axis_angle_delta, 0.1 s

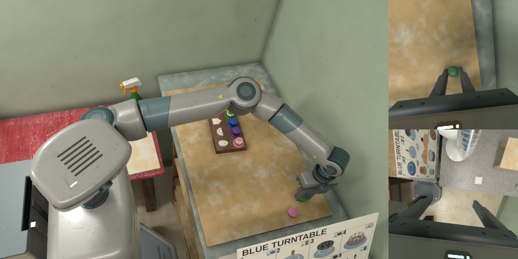R 344 -496 1340, 0 0 -100, 0 -100 0, 128. L 731 13 887, 0 0 -100, 100 -7 0, 33. Base. Camera 167 -302 1888, 19 56 -81, 97 -24 6

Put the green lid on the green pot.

right position: 0.0 0.0 0.0; rotation: -0.79 -0.61 -0.06 0.1
left position: 0.0 0.0 0.0; rotation: -0.69 0.72 0.06 0.3; gripper: 2.9
base: 0.0 0.0 0.0
